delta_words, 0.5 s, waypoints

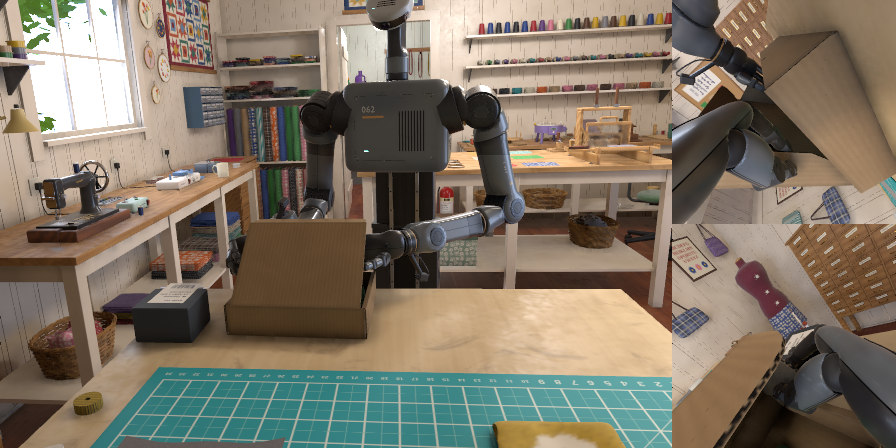R -216 356 1096, 16 24 -96, -99 0 -17, 0, tips 16 40 123, 24 55 125, 6 55 125, -13 51 120. L 39 359 1057, -36 0 -93, 93 0 -36, 0, tips 17 -36 124, 24 -51 125, 6 -51 123, -13 -49 120. Base. Camera 470, -1 24 97, 100 4 0

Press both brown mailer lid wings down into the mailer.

R right 2 down 2 ccw 1 open 1t503517493i499485493m500493496r500500500 L left 2 down 6 away 4 tipaway 1t502491497i500505498m500502499r500501499 B500500501
